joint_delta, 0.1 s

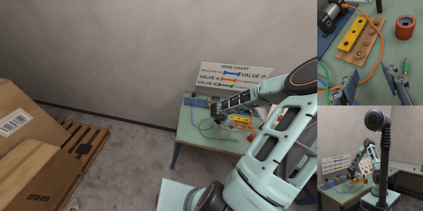R joints 34 42 31 120 -109 49 -41, 545 -209 103, 38 -56 -73, -83 -56 0, 50. Torso joints 428. Base. Head 14 45. Camera -1 155 717, 69 17 -70, 25 -97 0

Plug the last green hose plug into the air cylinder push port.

R480511511506601581560500 B500500500 E500500
